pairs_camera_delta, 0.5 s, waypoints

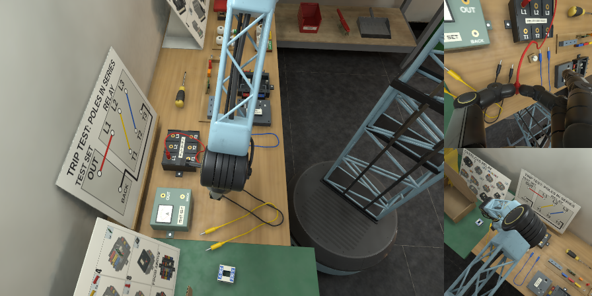R -1 68 813, -2 11 99, 24 -96 11, 5, tips 0 -17 158, 30 96 176, 0 11 161, -30 99 174. Camera 872, 1 -53 -85

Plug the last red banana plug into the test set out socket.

position x=-116 y=+11 z=-30 rotation rx=+5.0 ry=-33.7 rz=+20.5 grip=-5 thumb thumb_x=+0 thumb_y=+17 thumb_z=-11 index index_x=+0 index_y=-1 index_z=+1 middle middle_x=+0 middle_y=-26 middle_z=-19 ring ring_x=+0 ring_y=-5 ring_z=+2
